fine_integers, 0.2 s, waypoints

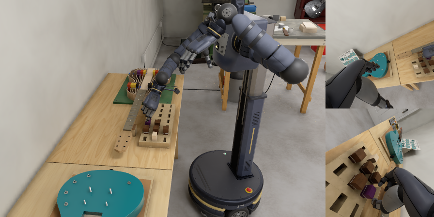R 558 105 86, 39 -15 -91, 34 94 0, 21, tips 15 22 124, 16 72 126, 6 43 74, -10 40 66, -22 39 60. L 399 382 463, 0 0 -100, -100 0 0, 96, tips 15 12 123, 21 -106 124, 4 -106 125, -13 -107 122, -28 -104 102. Base. Camera 739 1315 877, -18 -84 -52, -97 23 -3
55830,10532,8584,4719,26712,-1081,2066,1514,2177,12412,1561,7170,12564,616,4318,7442,-1018,3996,6597,-2150,3902,5977,39872,38155,46318,22178,-22233,-21,9600,1504,1197,12309,2111,-10565,12424,396,-10618,12530,-1255,-10691,12154,-2813,-10437,10222,0,0,0

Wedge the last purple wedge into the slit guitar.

55979,10603,6974,4717,26714,-1069,2037,1536,2217,12485,1551,7188,12566,613,4317,7451,-1020,3994,6604,-2121,3906,5985,39901,38167,46308,22178,-22229,-16,9600,1502,1197,12309,2112,-10564,12424,395,-10617,12530,-1256,-10692,12153,-2814,-10436,10223,2,-5,-1
